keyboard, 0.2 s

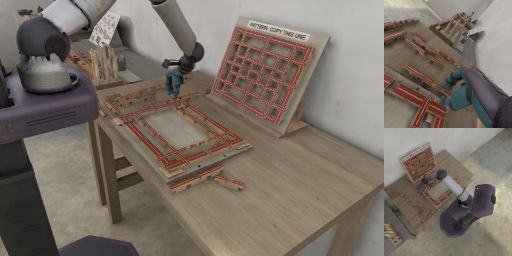R -66 497 1153, -3 100 2, -55 -4 83, 22, tips 15 28 125, 24 65 126, 7 66 125, -10 40 66, -21 39 60. Base. Camera 1377, 1 50 87, 100 -3 0

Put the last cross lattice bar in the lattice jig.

> a3 f5 w10
